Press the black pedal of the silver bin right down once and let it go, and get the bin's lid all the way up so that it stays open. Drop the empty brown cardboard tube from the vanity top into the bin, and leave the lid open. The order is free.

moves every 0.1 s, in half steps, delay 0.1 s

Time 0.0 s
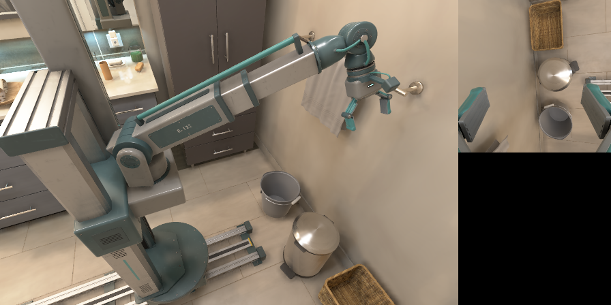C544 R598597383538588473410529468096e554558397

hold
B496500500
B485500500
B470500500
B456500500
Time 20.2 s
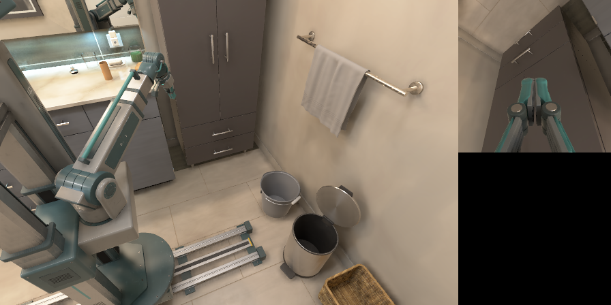C544 R423652517512593536405500531004e410608475

R367462557501476502540
R367464557501476502528
R367464557501476502533
R367464555503476501500
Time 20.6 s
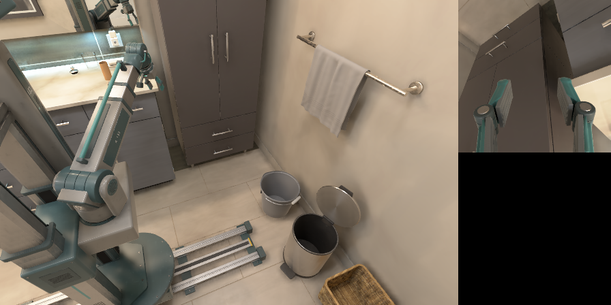C544 R401645527507592537402500517056e395603483

R367464555503476501531
R366464554503476501500
R367464555503476501500
R367464555503476501500
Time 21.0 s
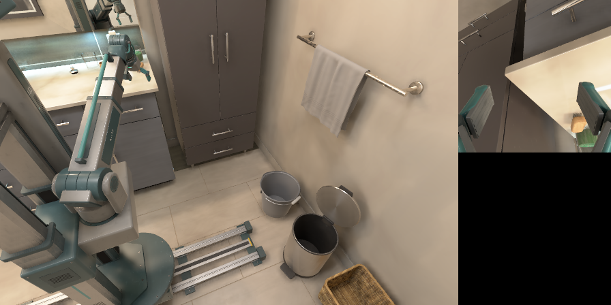C544 R379639537502592539400500504094e379597492

R367466555503478501500
R366466554501478502500
R364466554500476500500
R366464554500476500500
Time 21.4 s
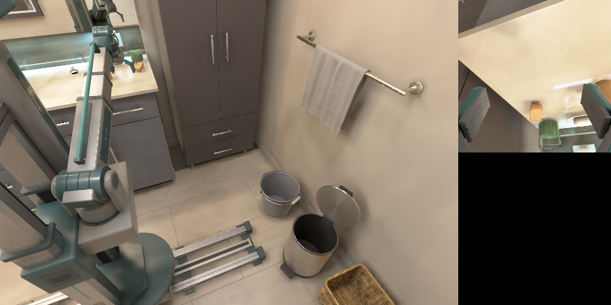C544 R356633546496592540400500491096e362592501

R367464555503476501500
R367464555503476501500
R372468552503478501500
R409476537503484501500
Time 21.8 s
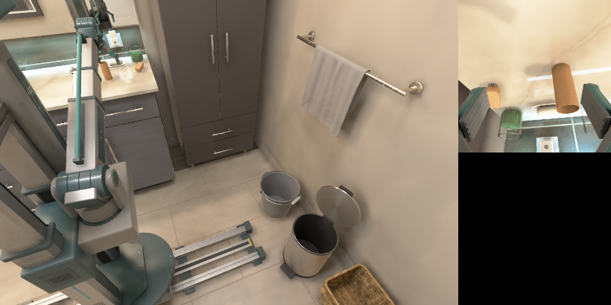C544 R334627556491592539403500477096e345586511

R451488518
hold
hold
R500500500500500500500
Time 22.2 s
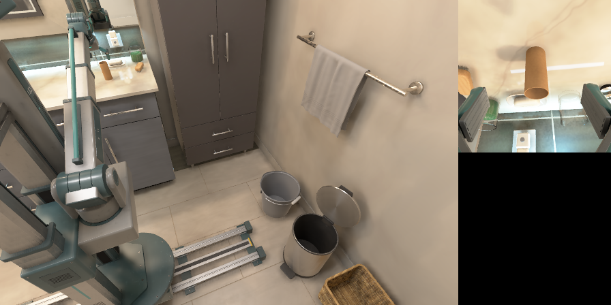C544 R322624560488591539404500470096e336583516

hold
R497512516
R487534542503500501500
R479554564
R476566573503500501500
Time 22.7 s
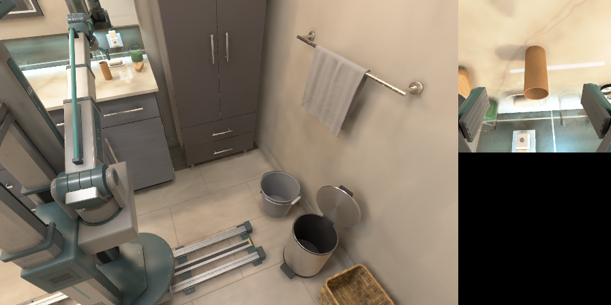C544 R322626563488591540404500470096e335584518

R477568571
R479568564
R482564554
R485556543
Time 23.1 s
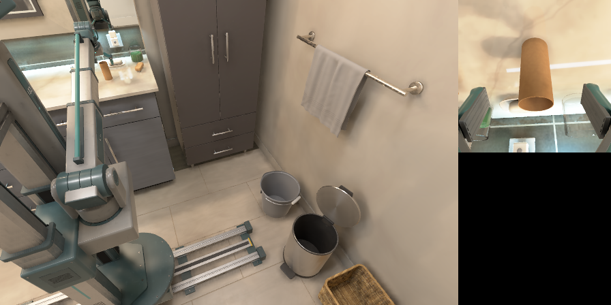C544 R318637575488591540404500470096e332594529

R489540531
hold
R498508507
hold
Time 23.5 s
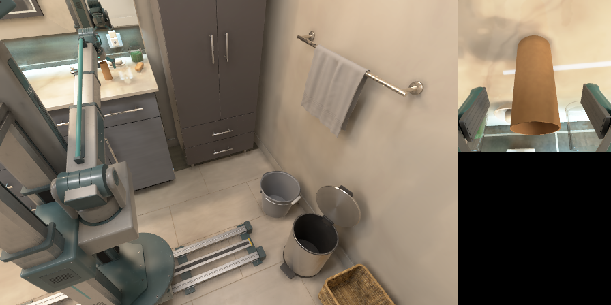C544 R316645581488591541404500470096e330601535

R500500500500500500460
R500500500500500500460
R500500500500500500460
R500500500500500500460
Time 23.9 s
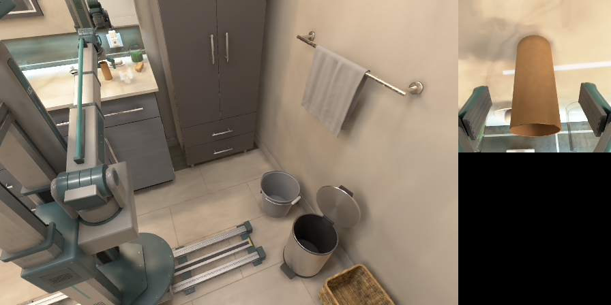C544 R316645581487591541404500470087e330601535

R500500500500500500462
hold
hold
hold
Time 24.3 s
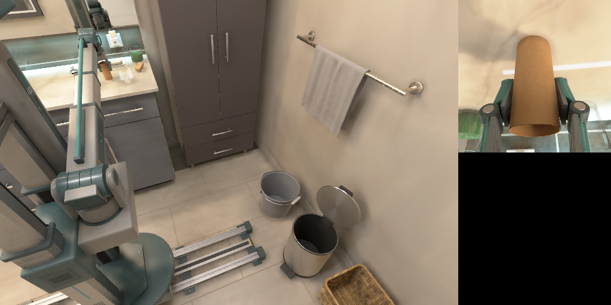C544 R316645581487591541404500470043e330601535

hold
R500500500500500500494
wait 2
R502472499
R505442496
R515416482
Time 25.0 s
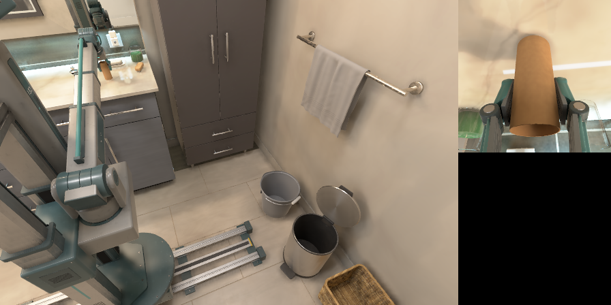C544 R316643581487590541404500470042e330600535

R531408466500502500500
R549410445500504500500
R559418436497506499500
R546442449
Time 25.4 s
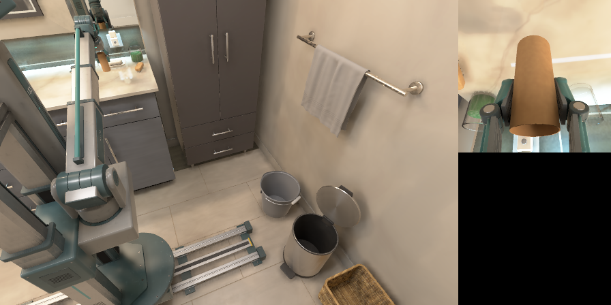C544 R322628575488590541404500472042e334588531

hold
R508492491
R502500499
hold
hold
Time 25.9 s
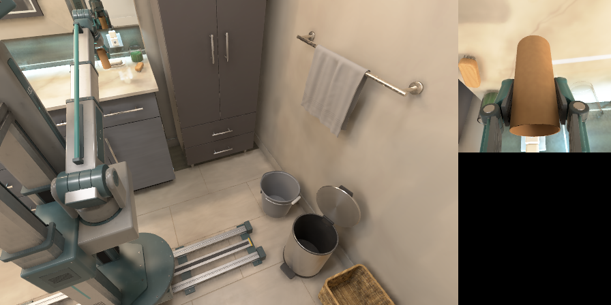C544 R326623570489591540404500473042e338581525

R545504476500508500500
R592508452498516501500
R631512431498522501500
R640514426498524501500
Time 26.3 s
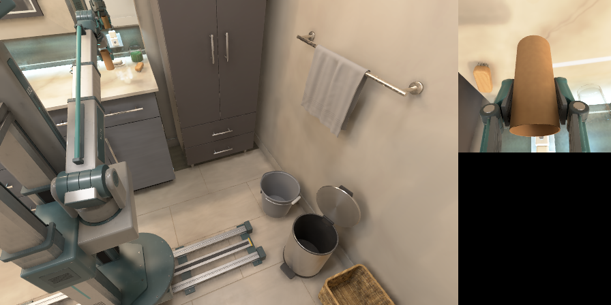C544 R335624565491591540402500478042e343582522

R640514426498524501500
R640514426497524499500
R640514426497524499500
R640514426497526499500
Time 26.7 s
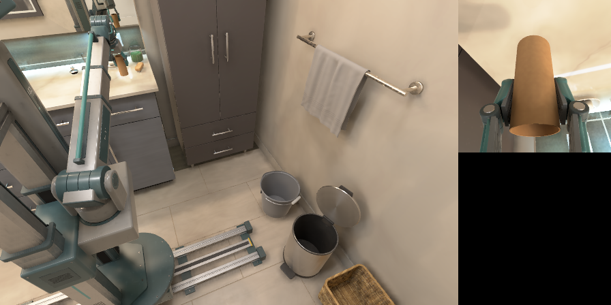C544 R358626552496592540400499492042e361585509

R640514426497526499500
R640514426497526499500
R640516426497524499500
R640516426497524499500
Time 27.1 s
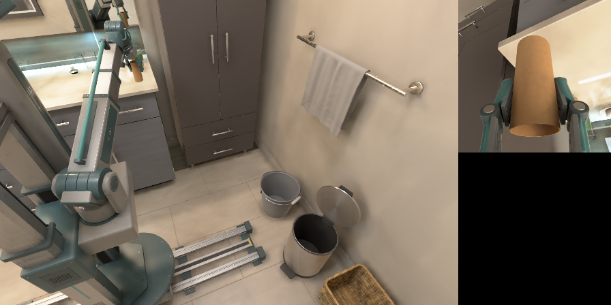C544 R381628540502592539400499506042e379587497

R639518424498524501500
R639520424498524501500
R638524426497526499500
R638528426497526499500
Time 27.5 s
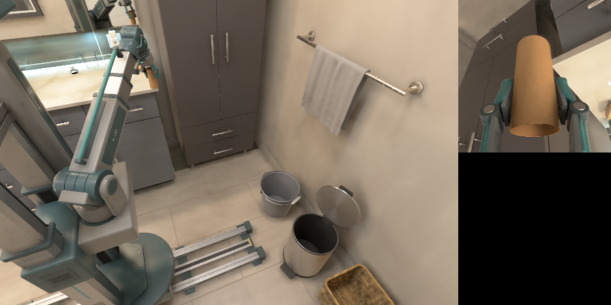C544 R405631527506592538402499520042e396590485

R636532427497526499500
R635536425497526499500
R635540425497526499500
R633542426497524499500
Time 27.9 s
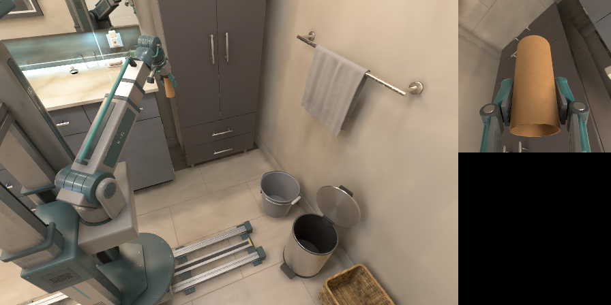C544 R428637514512593535406499534042e412595474

R633546426497524499500
R631550426497524499500
R629554427499522498500
R629556427499522498500
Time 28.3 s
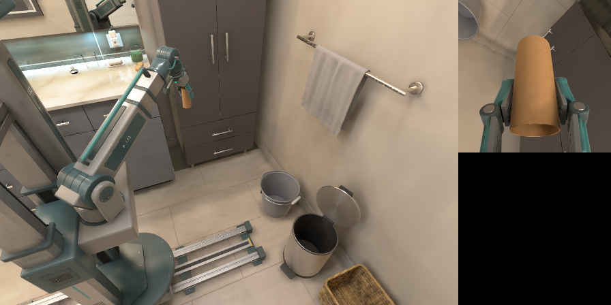C544 R450645501516593532412499547042e428602464

R628560428501520497500
R626562428501520497500
R626566428501520496500
R624570429499520496500
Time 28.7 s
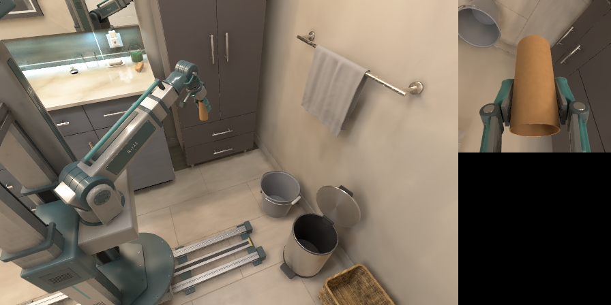C544 R471655489521593531418499557042e444610454

R622574429499520496500
R620576430499520498500
R618578431501520497500
R616582431501520497500
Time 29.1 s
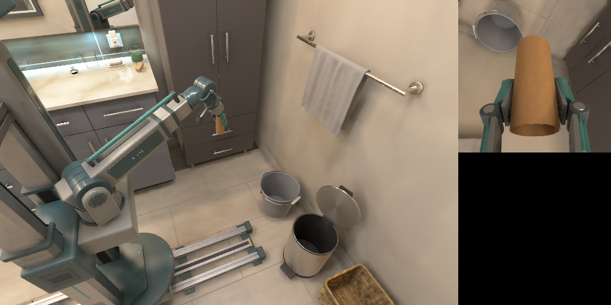C544 R492667477525593528425500566042e458620445

R616586431501520497500
R614586432501520497500
R614588432499520498500
R614588432499520498500
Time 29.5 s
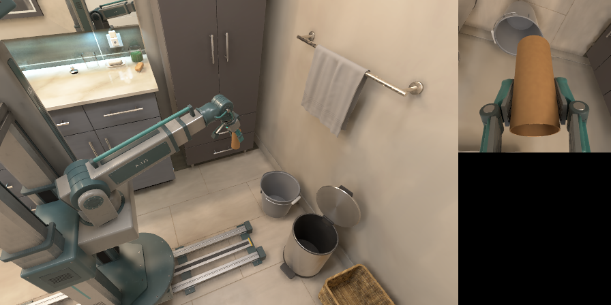C544 R511681465529592526433500574042e473632437

R615588434499520498500
R615588434501518497500
R614586432501518496500
R614588432501520496500
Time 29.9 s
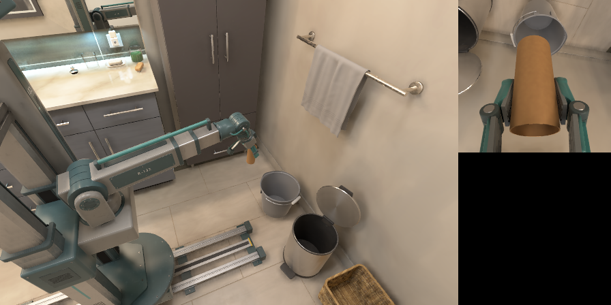C544 R530696454532592523442500581042e488644430

R612588433499520498500
R612588433499520498500
R612588433499520498500
R614586432501520497500
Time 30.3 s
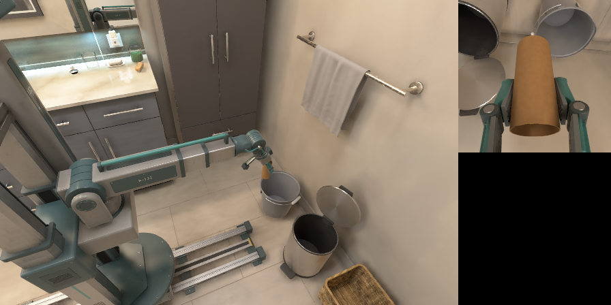C544 R549711442536591520451501587042e503656422

R614586432501520497500
R614586432499518498500
R612588433499518498500
R612586433499518498500
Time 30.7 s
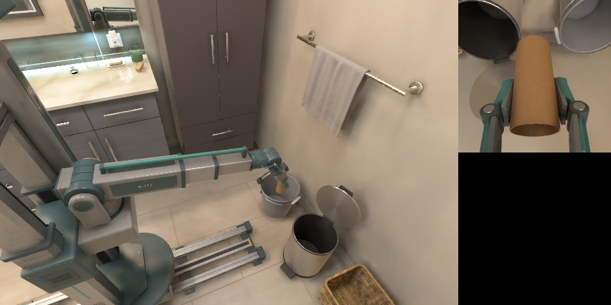C544 R568726430539591516461500592042e520669415

R614588430501520497500
R614586430501520497500
R610590433502520499500
R610594438499520498500
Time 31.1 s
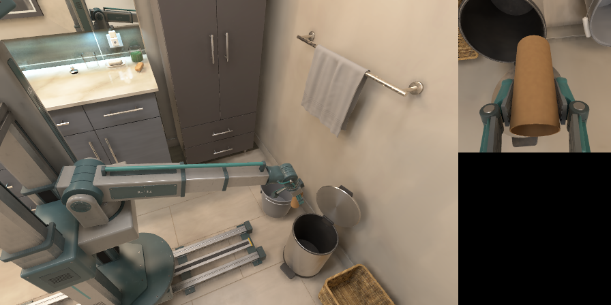C544 R587740419541590512472500596042e537683407

R604604446499520498500
R600610454499520498500
R593620462501514497500
R585628471
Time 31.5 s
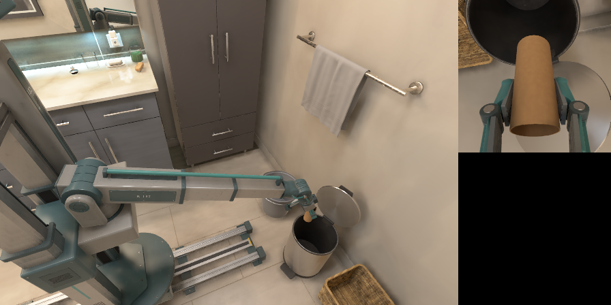C544 R605758409543590507483500598042e554698401

R576636483501504497500
R568640494
R561644505499500498500
R552638510
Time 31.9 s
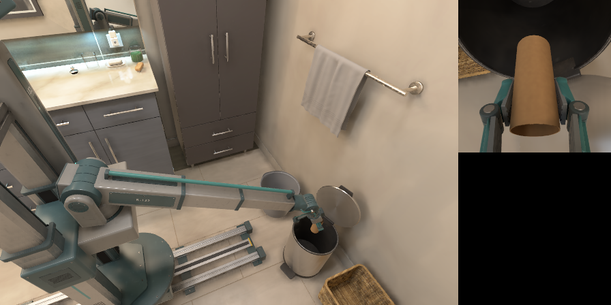C544 R618781407544590507485500599042e568718399

R535600509
R516554505
hold
hold
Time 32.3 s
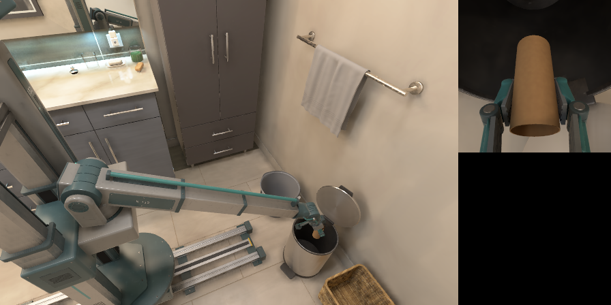C544 R623796408544589507485500599042e575736400

hold
R500500500500500500530
hold
hold
hold
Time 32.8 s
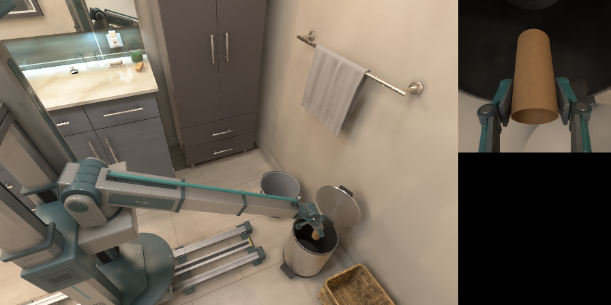C544 R623796408544589507485500599050e575736400

hold
hold
R497494499500500500511
R491466497
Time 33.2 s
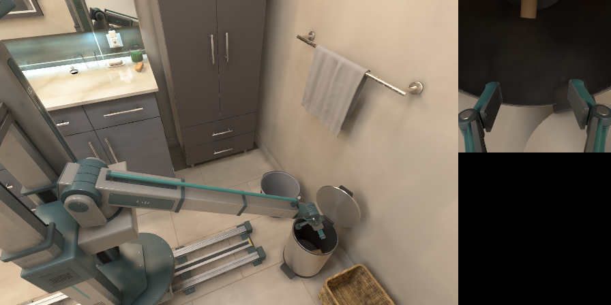C544 R623796408545589507485500599072e575736400

R480436492500500500523
R470414487
R462408481500500500516
R447408475501502502500
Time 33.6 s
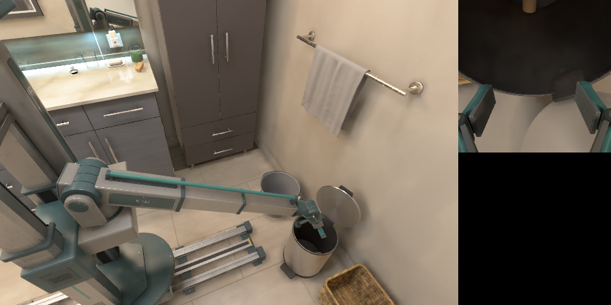C544 R621788407545589507485500599091e572728399

R435408469
R420414464501504502500
R411420460499504503500
R406424458499504504500
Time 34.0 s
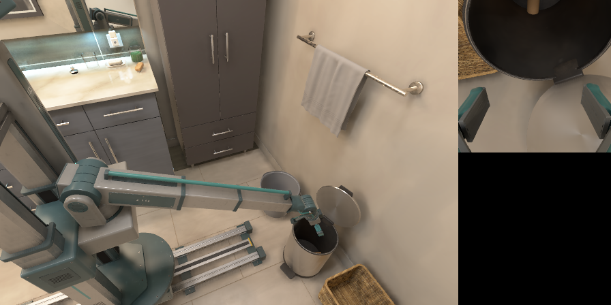C544 R610773402544590507486500599096e562714395

R406426458499504504500
R406428458499504504500
R411430460499504503500
R435450471499504503500
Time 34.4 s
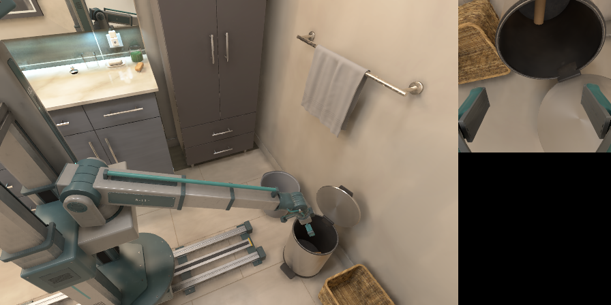C544 R595760395542590505488500599096e547702389

hold
hold
R499500498
hold
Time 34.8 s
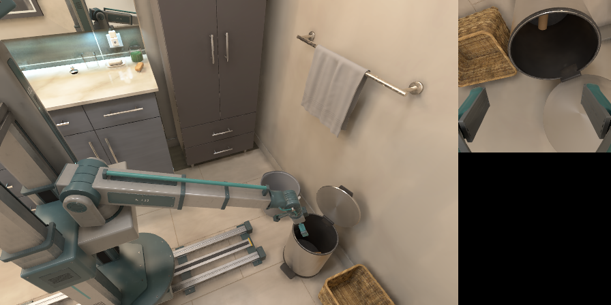C544 R586754392541591504490500599096e539696387

hold
hold
hold
hold
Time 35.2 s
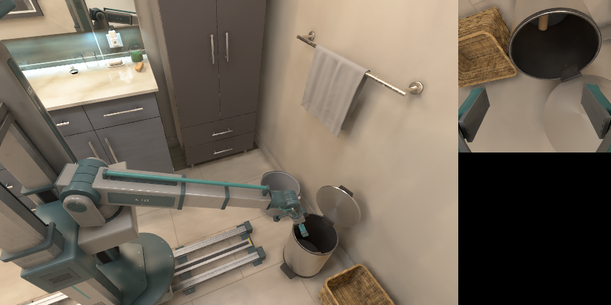C544 R586754391541591504490500599096e539696387

hold
hold
hold
hold
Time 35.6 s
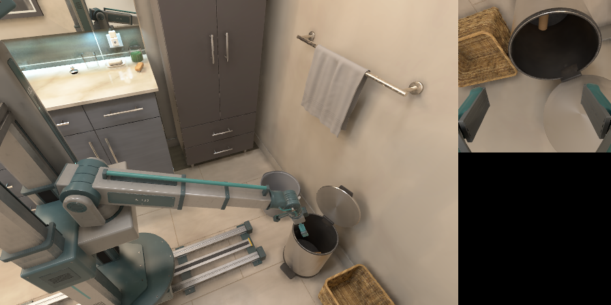C544 R586754391541591504490500599096e539696387

done
